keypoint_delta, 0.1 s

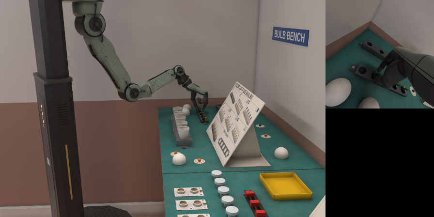R 221 547 1921, 8 100 -1, 99 -8 -8, 7, tips 19 37 148, 21 75 150, 8 52 90, -14 49 80. Base. Camera 593, 0 28 96, 100 2 0

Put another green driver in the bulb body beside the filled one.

R500500500496500501505499500t500501500i500499500m500500499r500500499 B500500500
